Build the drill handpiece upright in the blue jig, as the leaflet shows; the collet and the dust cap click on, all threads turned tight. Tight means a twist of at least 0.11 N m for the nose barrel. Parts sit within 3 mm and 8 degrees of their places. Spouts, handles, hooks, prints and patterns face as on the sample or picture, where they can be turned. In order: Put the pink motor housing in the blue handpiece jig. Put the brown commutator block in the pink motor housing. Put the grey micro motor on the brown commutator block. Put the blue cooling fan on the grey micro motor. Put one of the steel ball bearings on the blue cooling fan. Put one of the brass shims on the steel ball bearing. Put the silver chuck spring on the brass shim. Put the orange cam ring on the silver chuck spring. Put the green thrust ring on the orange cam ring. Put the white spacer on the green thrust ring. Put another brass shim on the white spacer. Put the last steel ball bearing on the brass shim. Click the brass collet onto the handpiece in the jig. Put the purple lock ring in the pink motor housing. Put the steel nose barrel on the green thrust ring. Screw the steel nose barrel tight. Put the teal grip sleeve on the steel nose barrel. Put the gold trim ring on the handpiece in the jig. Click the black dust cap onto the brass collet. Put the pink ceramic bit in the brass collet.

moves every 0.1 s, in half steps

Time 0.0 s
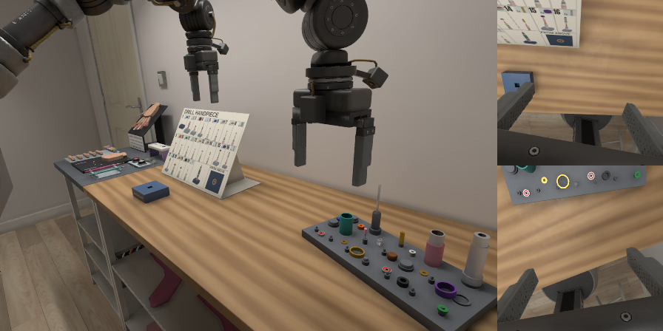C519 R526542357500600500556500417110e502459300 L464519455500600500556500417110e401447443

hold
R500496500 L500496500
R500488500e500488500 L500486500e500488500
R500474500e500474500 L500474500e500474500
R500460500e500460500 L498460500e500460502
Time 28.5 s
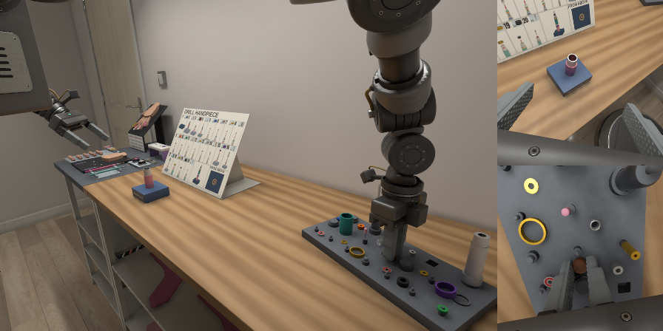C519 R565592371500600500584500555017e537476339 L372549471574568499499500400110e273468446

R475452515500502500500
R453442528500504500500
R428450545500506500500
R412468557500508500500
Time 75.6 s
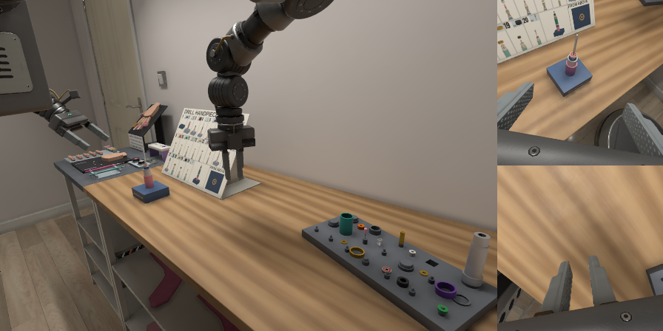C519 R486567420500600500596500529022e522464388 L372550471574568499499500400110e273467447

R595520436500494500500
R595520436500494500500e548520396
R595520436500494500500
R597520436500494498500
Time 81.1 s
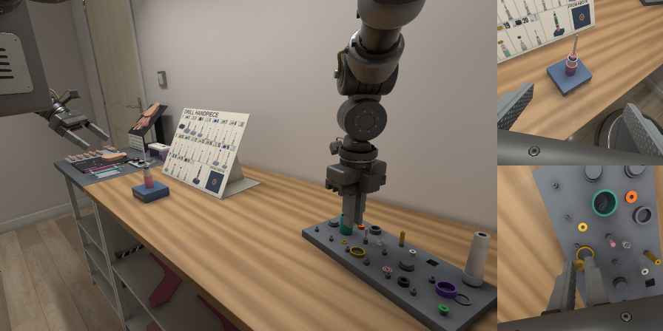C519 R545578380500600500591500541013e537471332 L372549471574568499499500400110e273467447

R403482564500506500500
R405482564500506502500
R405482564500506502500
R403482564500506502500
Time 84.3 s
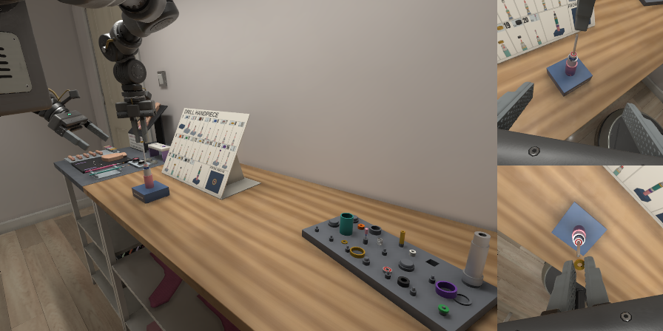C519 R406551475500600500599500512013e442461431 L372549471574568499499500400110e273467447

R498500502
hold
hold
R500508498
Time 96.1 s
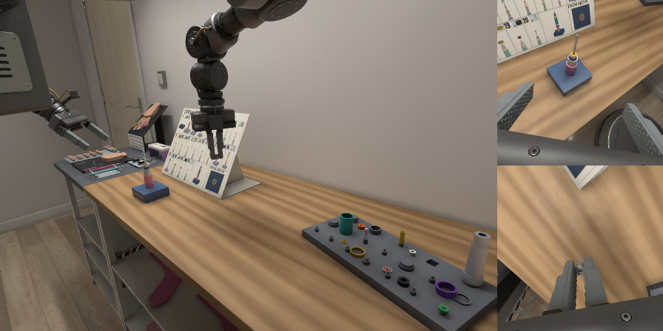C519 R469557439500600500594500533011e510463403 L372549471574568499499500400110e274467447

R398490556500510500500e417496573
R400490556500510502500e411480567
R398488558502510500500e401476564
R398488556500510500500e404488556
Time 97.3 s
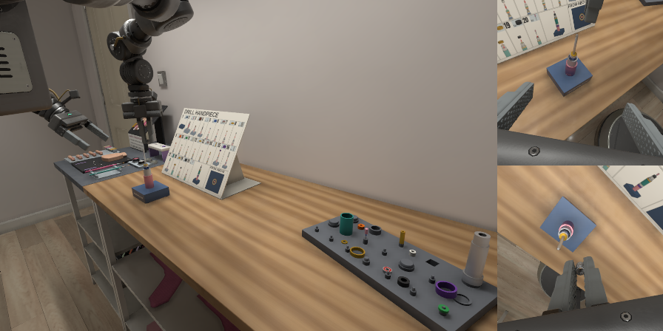C519 R410551473500600499599500513011e449461431 L372549471574568499499500400110e273467447

R465496519502504500500
R482498511
R494500506
R498500502
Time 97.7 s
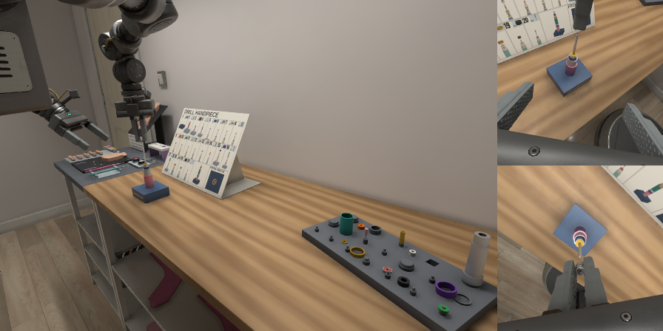C519 R405550476500600500599499511011e442462431 L372549471574568499499500400110e274467447

hold
hold
R500500500
hold
hold
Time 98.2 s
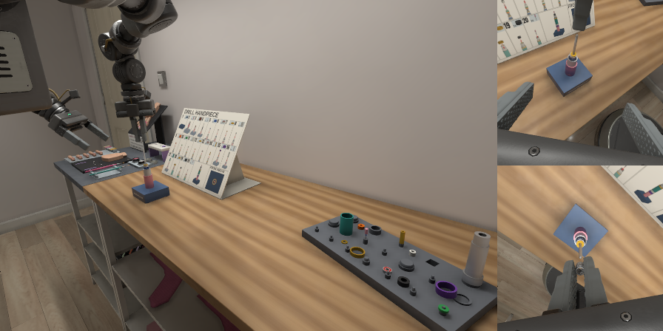C519 R405550476500600500599500511011e442462431 L372549471574568499499500400110e274467447

R500508500
R500518500500500502500
R502526498
R502526500
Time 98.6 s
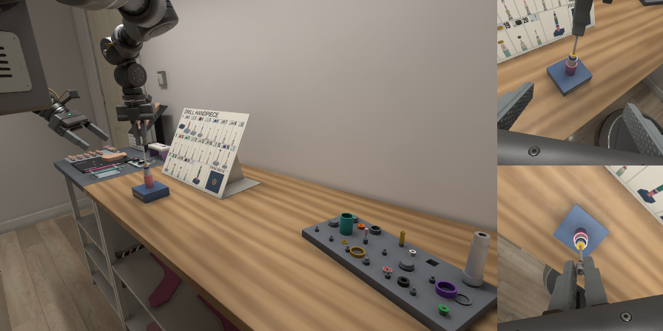C519 R405554476500600500599500511011e442464431 L372549471574568499499500400110e274467447

R502522500
R500516500
hold
hold
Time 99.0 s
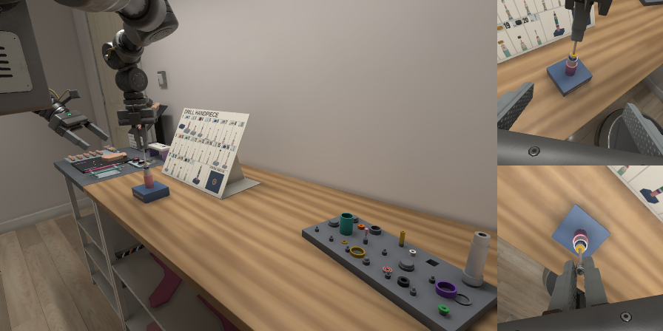C519 R405557476500600500599500511011e442466431 L372549471574568499499500400110e274467447

hold
R500508500
R500520500
R500538498
R500550500
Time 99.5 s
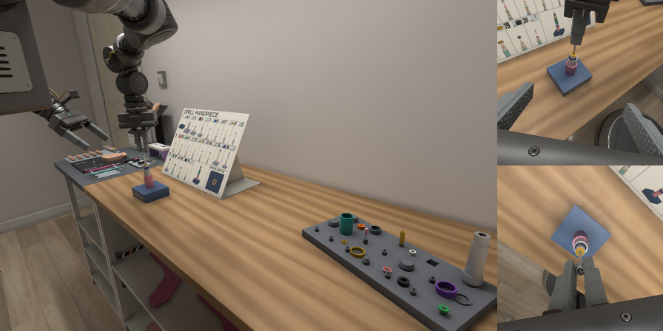C519 R405560476500600500599500511011e441469431 L372549471574568499499500400110e274467447

R500552500
R500542500
R500528500
R500518498
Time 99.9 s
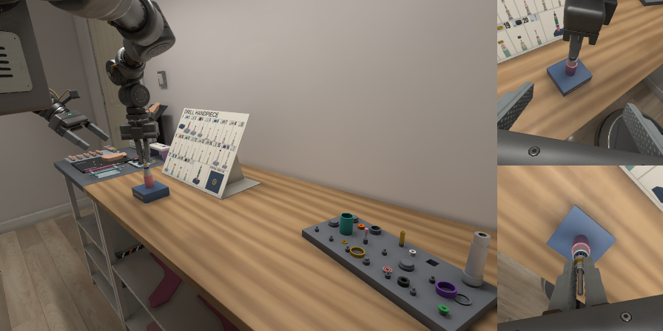C519 R405569476500600500599500511011e439475430 L372549471574568499499500400110e274467447

hold
hold
hold
R500500500500500500507
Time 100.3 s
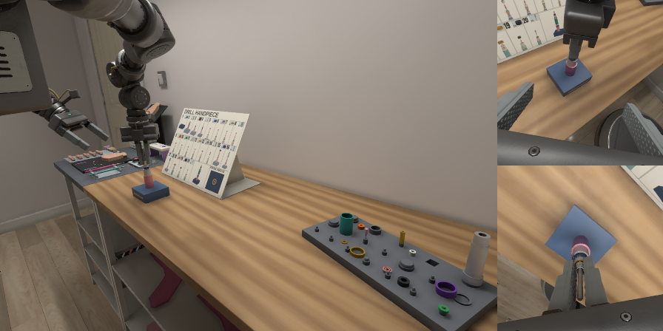C519 R405570476500600500599500511011e439476430 L372549471574568499499500400110e274467447

hold
hold
hold
R500498500
R500488500
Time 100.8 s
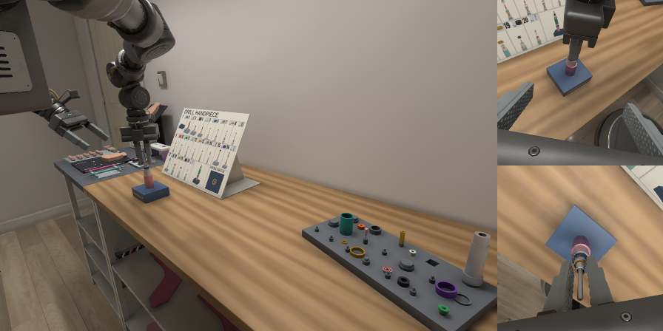C519 R405570476500600500599500511018e438476430 L372549471574568499499500400110e274467447

R500474500
R502452500
R502432500e516448505
R506410496e520432503
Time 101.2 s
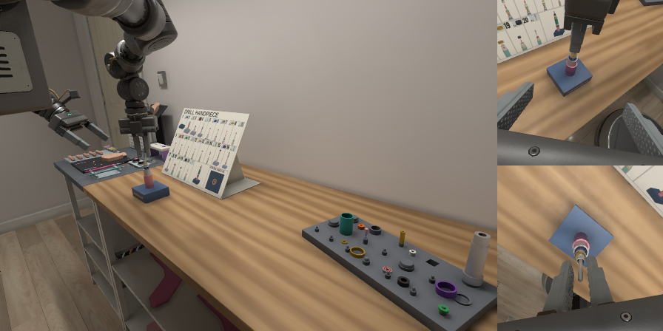C519 R405562476500600500599500511018e441470431 L372550471574568499499500400110e274467447

R512400492498498500500e528424501 Le498504500
R533412485500494500500e550422496
R557438472500490500500e574436491
R581466463498486500500e597454486
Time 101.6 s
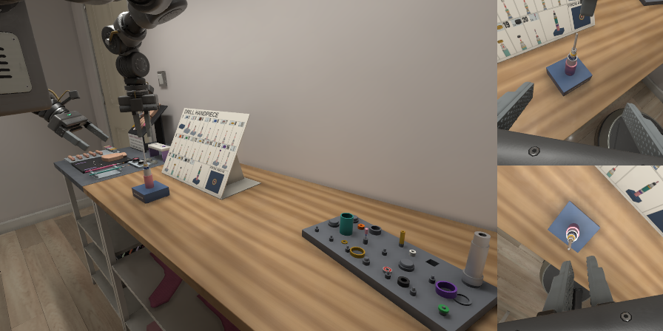C519 R411545473500600501599500515018e450455430 L371550471574568499499500400110e273467446

R598494454498482500500e611478480
R608512450498482500500e617496474
R606518450500482500505e607496470
R604520450498482500500
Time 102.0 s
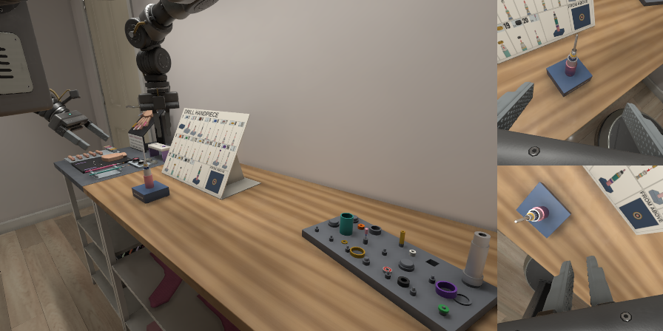C519 R431545464500600500596500527018e472452425 L372549471574568499499500400110e273467446

R602518450500482500500
R604518450500482500500
R606518450500482500500
R606518450498480500500
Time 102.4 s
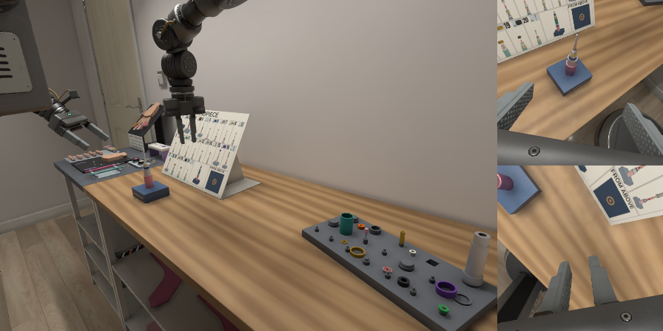C519 R452549454500600500592500539023e492453416 L372549471574568499499500400110e273467446

R604518452498482500500e578500445
R604518452500482500500e574500441
R604518450500482500500e575502435
R604518450500482500500e571506433
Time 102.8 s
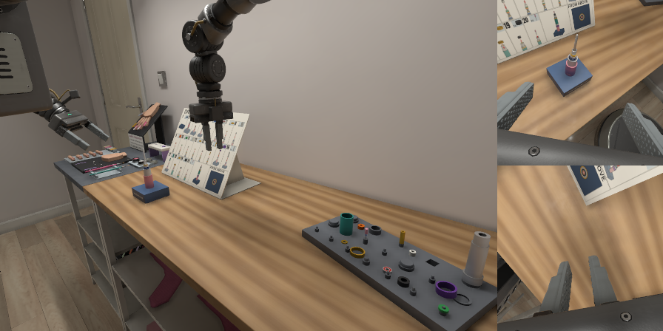C519 R472553444499600500587501550023e508454404 L372549471574568499499500400110e273467446

R608520450500482500500e565506430
R606520450500482500500e561508428
R604520452500482500500e563526420
R602516452500482498500
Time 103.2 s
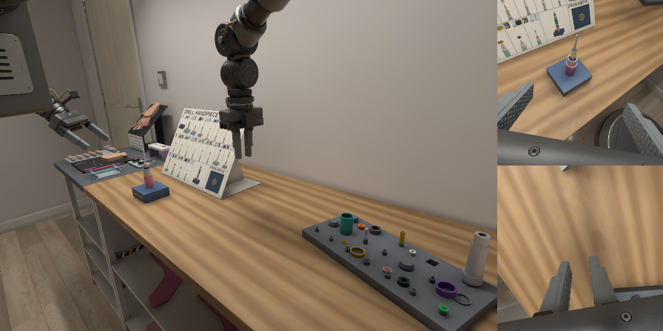C519 R493557434499600500580501561023e521456389 L372549471574568499499500400110e273467446

R604518450500482498500
R604518450500480498500
R604520452500482500500e537524427
R604518452500482500500e531524431
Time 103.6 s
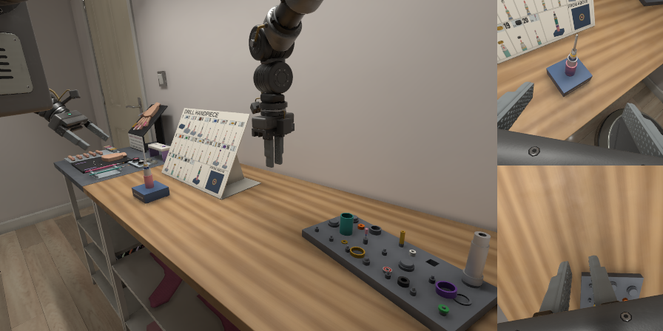C519 R513560424499600500571500570023e529460374 L372549471574568499499500400110e273467446

R604518450500482500500e527520433
R604518450500480498500e522520439
R604520450500480498500e518522445
R604518452500482498500e514516454
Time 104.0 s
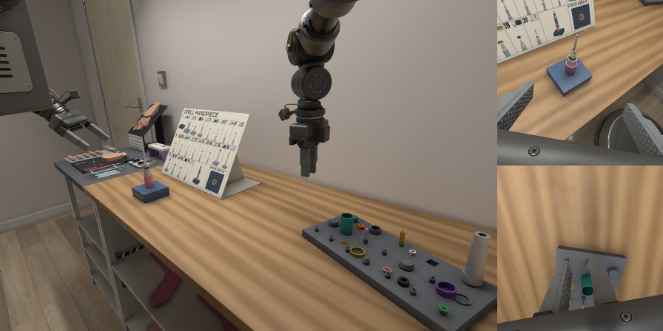C519 R534564414499600500561500579023e534464362 L372549471574568499499500400110e273467446

R604522450500482500500e509510464
R602530454500482500500e505518478
R596542456500482500500e502530488
R575564465500486498500
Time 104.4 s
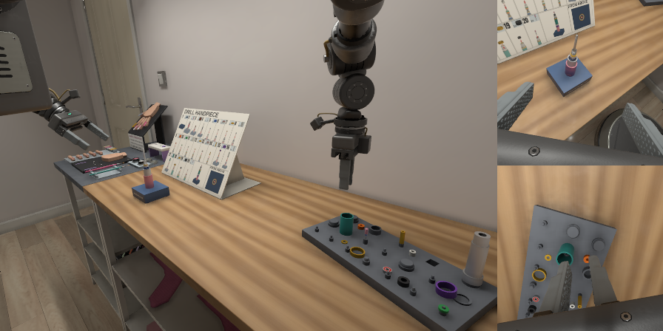C519 R554570405499600500552501586023e535468357 L372549471574568499499500400110e273467446

R553582474500490498500
R529578487
R514562495
R504540500
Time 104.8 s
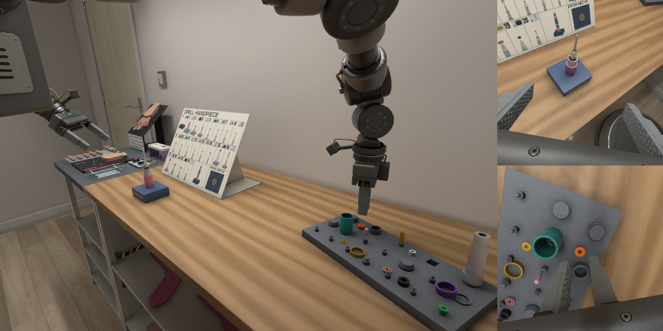C519 R562585401499600499548501588023e533477361 L372549471574568499499500400110e273467446

R500524500
R498512500
hold
hold
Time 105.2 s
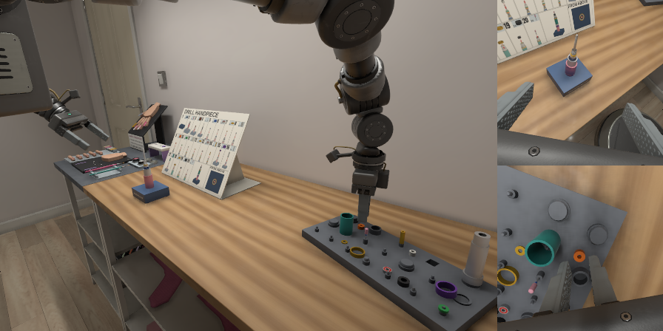C519 R562588401500600500548500588023e533479362 L372549471574568499499500400110e273467446

hold
R500506498
R500516498
R500526498
R498530500500498500500
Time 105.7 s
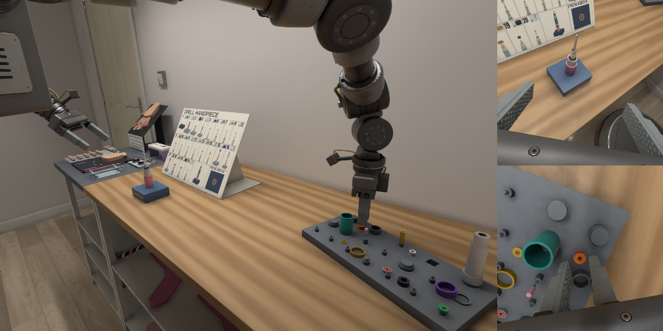C519 R562591401500600500548500588023e532481363 L372549471574568499499500400110e273467446

R498526502
R500516500
hold
hold
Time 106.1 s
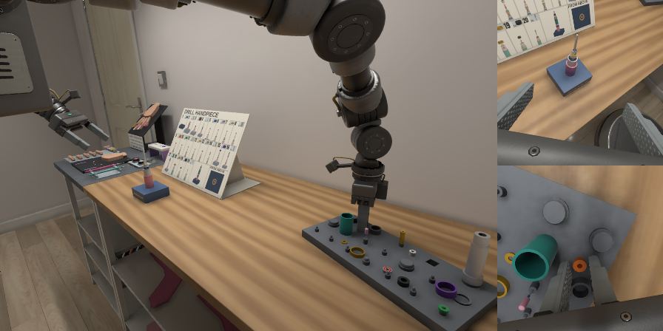C519 R562595401500600500547500588023e531483365 L372549471574568499499500400110e273467446

hold
R500500500500500500488
hold
hold
hold
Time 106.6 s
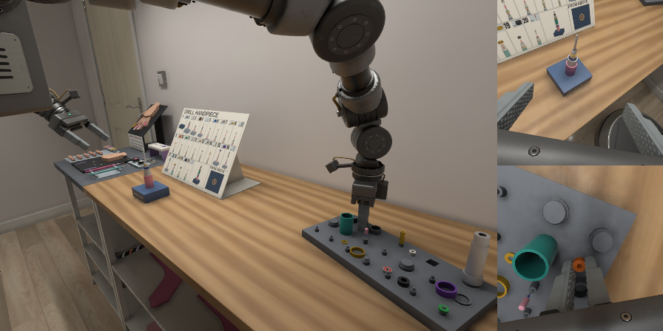C519 R562595401500600500547500588014e531483365 L372549471574568499499500400110e273467446

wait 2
R500486500
R498470502
R494444504500502500500
R484424505500504500500
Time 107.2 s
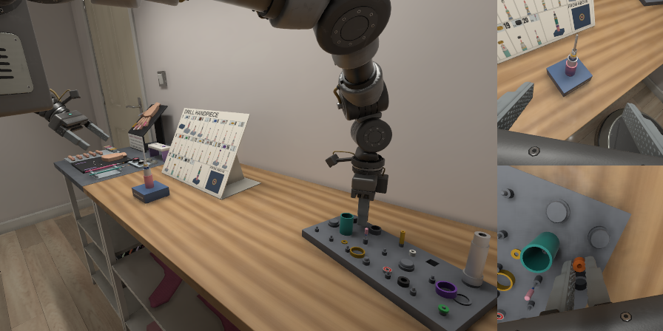C519 R561589401500600500547500588014e533480362 L372550471574568499499500400110e273467446

R463412515500506500500
R441414526500510500500e513448478
R421436537498514502500
R406458544498516502500
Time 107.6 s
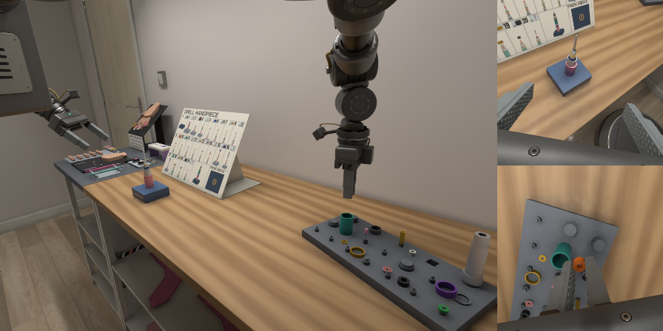C519 R551573406500600500553500585014e535470357 L372549470574568499499500400110e273467446

R398476548498518502500
R396482548500518500500
R396486548500518500500
R394486548500518500500e484496553
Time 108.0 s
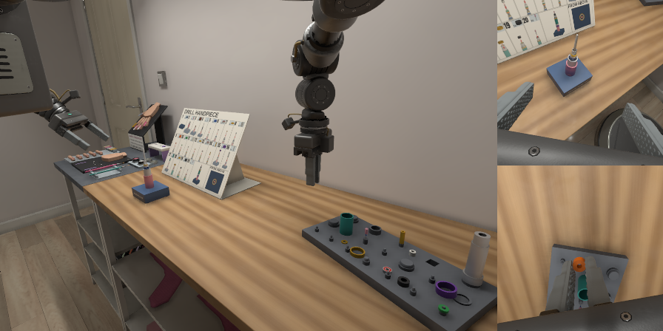C519 R531569416500600500563500578014e533469363 L372549471574568499499500400110e273467446

R394484548500518502500e480490559
R394484548500518502500
R396484550500518502500
R396486548500518500500
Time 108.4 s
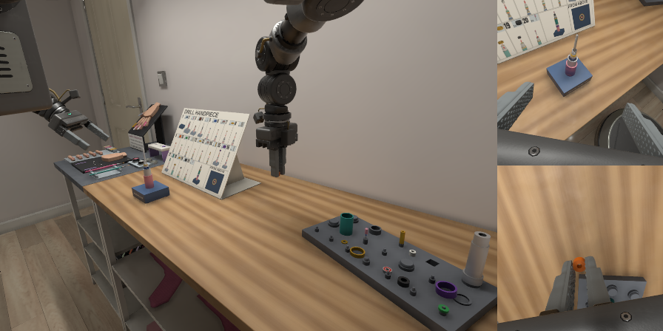C519 R513566424500600500571500570014e529468376 L372549471574568499499500400110e273467446

R396484548500518500500
R394484548500518500500
R396484548500518502500e451494578
R396484548500518502500e447496574
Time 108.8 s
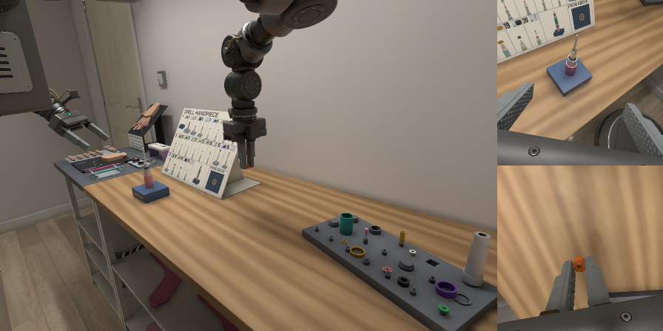C519 R490563435500600499580501560014e521468390 L372549471574568499499500400110e273467446

R396484548500520500500e441496572
R394486548500520500500e435500572
R396484548500518500500e427486575
R396484548500518500500e421480573
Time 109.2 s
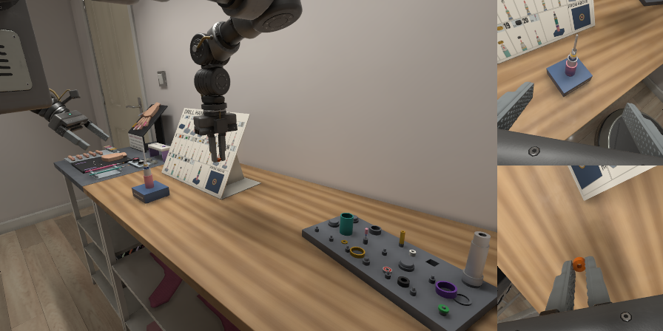C519 R469560445500600499587501549014e508467405 L372550471574568499499500400110e273467447

R396482548500518500500e417478569
R394484548502518500500e411472565
R396486546500518500500e410482559
R398484548500518500500e406488552
